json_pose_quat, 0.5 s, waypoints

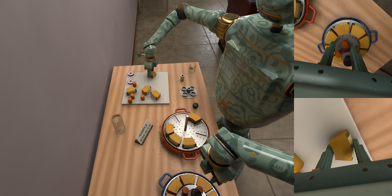R 388 -479 39, 0 0 -100, -60 -80 0, 46. L 421 301 227, 0 0 -100, -3 100 0, 36. Base. Camera 648 454 867, -15 -65 -75, -95 30 -7
{"right": {"position": [0.388, -0.479, 0.039], "rotation": [0.001, 0.948, -0.317, 0.000], "gripper": 0.046}, "left": {"position": [0.421, 0.301, 0.227], "rotation": [0.001, 0.014, -1.000, 0.002], "gripper": 0.036}, "base": [0.000, 0.000, 0.000]}

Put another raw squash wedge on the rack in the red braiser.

{"right": {"position": [0.388, -0.471, 0.066], "rotation": [0.001, 0.950, -0.311, 0.000], "gripper": 0.042}}
